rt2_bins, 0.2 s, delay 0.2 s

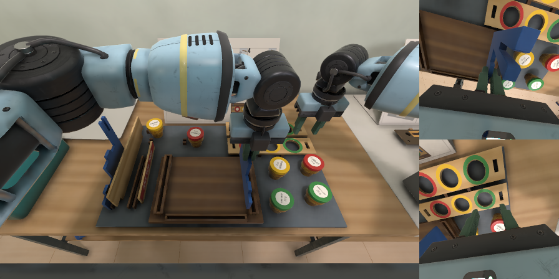R 558 -295 110, 0 -1 -100, -1 -100 1, 46. L 437 -98 148, 0 0 -100, 0 -100 0, 7. Base. Head 0 50. Camera 176 -1 519, 64 0 -77, 0 -100 0

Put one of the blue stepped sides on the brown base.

0 128 128 128 128 128 128 148 128 128 128 128 128 128 254 128 128 128 128 128
